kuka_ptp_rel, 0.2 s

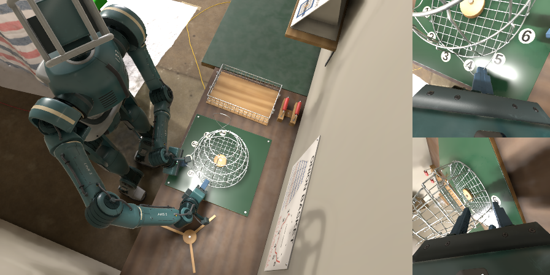R joints 90 37 -138 74 9 40 -16, 519 -153 69, 9 79 -61, -29 -56 -77, 51. L joints 34 -16 -65 74 -2 -111 64, 404 -78 39, 32 33 -88, 11 -94 -32, 0. Torso joints 466. Base. Camera 619 -480 1297, -12 40 -91, 94 35 3

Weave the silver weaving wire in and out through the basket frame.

L: PTP_REL {A1 -0.01, A2 -0.96, A3 0.85, A4 -1.63, A5 -0.66, A6 -0.74, A7 2.05}
